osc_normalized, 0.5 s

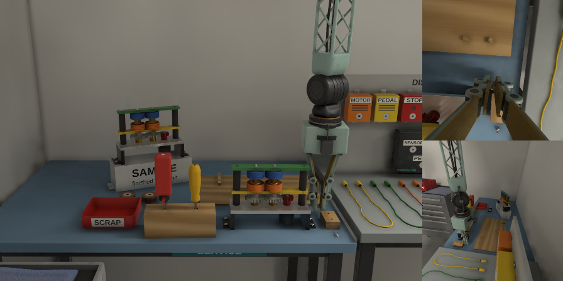R 660 -26 12, 1 0 -100, -55 -83 0, 9. Camera -236 840 563, 84 -47 -29, -49 -87 0

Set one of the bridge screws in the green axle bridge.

[0.055, -0.058, 0.090, 0.003, -0.005, 0.259, 0.99]
